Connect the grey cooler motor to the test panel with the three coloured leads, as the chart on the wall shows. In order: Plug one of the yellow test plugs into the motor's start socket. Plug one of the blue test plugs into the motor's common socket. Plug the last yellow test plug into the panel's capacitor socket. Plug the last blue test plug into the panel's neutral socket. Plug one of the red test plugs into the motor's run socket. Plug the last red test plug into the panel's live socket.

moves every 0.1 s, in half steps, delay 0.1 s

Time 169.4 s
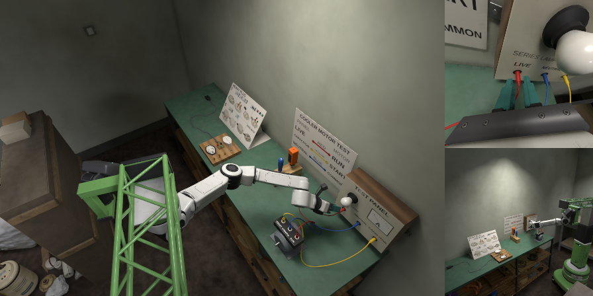C546 R608795418582557509542450424022e483736432

R434430468
R435430466
R437430467
R439432466
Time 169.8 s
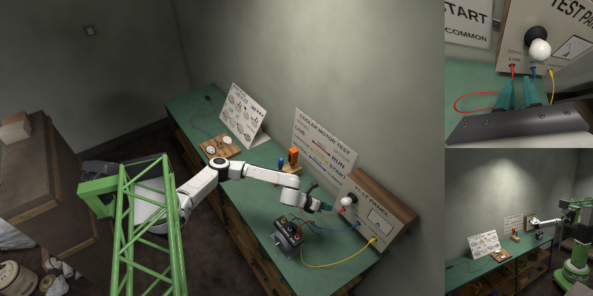C546 R594781412582556509542450424026e471734440

R444438469
R452448473
R464460479
R475474484
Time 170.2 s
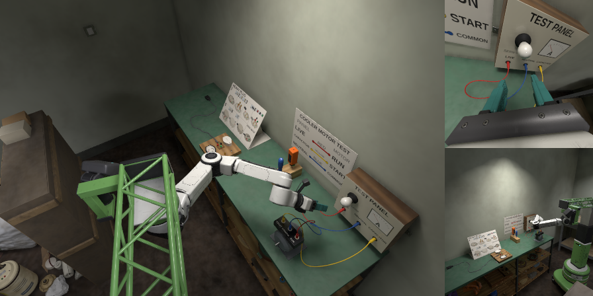C546 R582767406582556509542450424051e463729446

R488486492
hold
hold
hold
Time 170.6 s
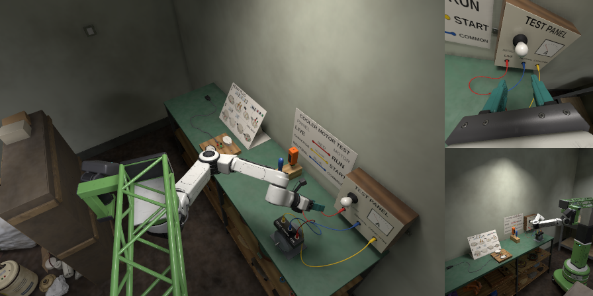C546 R579765404582557509542450424051e462728446

hold
hold
hold
hold
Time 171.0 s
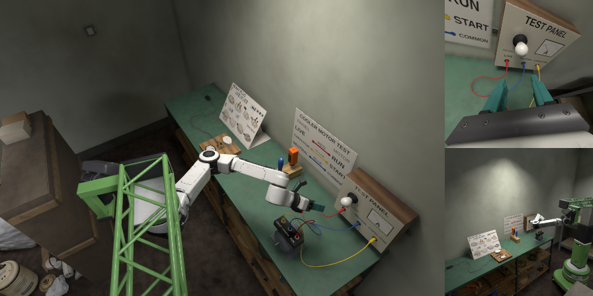C546 R579765404582557509542450424051e462728446

hold
hold
hold
hold
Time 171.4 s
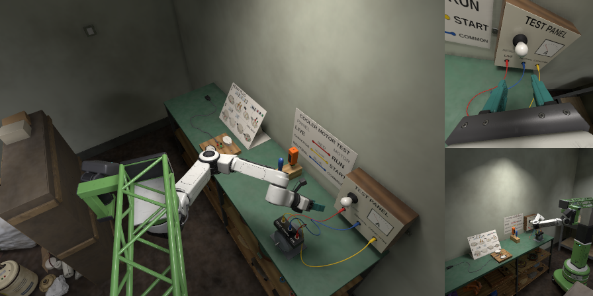C546 R579765404582557509542450424051e462728446

hold
hold
hold
hold
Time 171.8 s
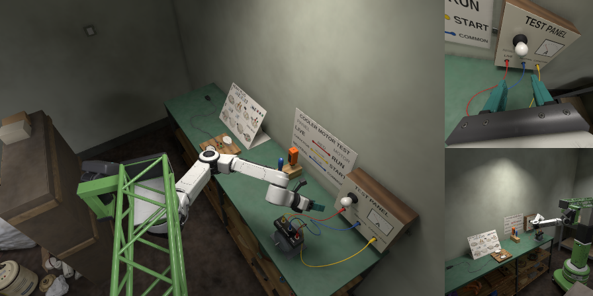C546 R580765404582557509542450424051e462728446

hold
hold
hold
hold
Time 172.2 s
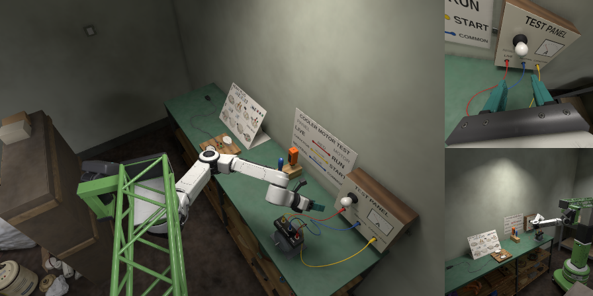C546 R579765404582557509542450424051e462728446

done
